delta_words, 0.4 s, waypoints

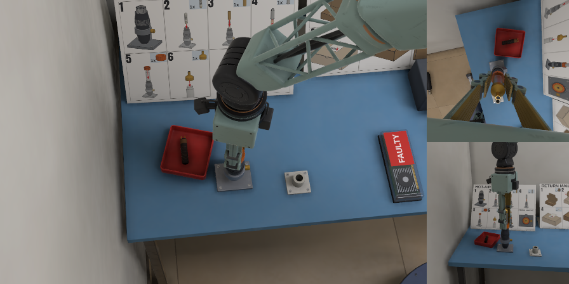R 57 1211 529, 0 100 0, 23 0 97, 38. Camera 1362, 1 91 42, 100 -1 0

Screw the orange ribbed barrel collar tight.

R right 0 open 11
